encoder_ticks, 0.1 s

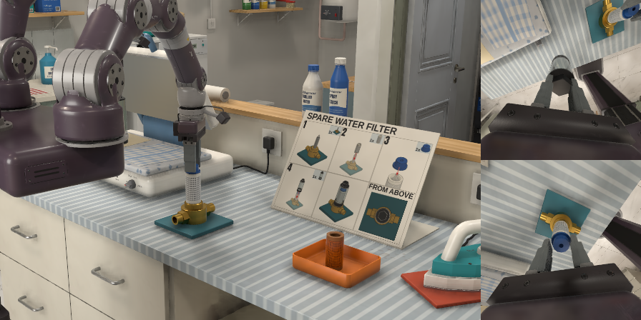R joints -32 48 29 61 0 42 -97, 476 69 168, 0 0 -100, -78 -63 0, 37. L joints 19 11 20 107 0 42 133, 394 305 335, 0 0 -100, -46 -89 0, 32. Torso joints 919. Base. Camera -488 -1241 641, 63 73 -27, 76 -65 0
1687,2593,2381,2740,2050,2525,943,37,2267,2175,2275,3262,2053,2526,3561,32,919,0,0,2048

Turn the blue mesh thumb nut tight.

1688,2588,2385,2746,2053,2516,889,37,2267,2174,2275,3262,2053,2527,3561,0,919,0,0,2048
